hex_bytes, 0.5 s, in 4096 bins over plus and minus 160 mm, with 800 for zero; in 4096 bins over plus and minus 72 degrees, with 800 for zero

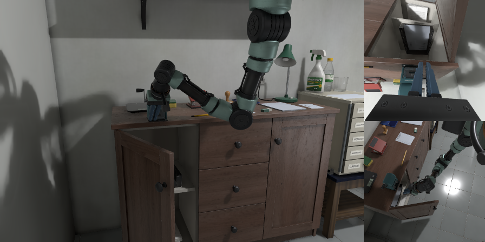R -118 232 983, -26 77 59, -94 -7 -32, 7. Camera 637, 0 25 97, 100 1 0

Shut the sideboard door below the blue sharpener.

BECCBF65F6F27C1767FFF
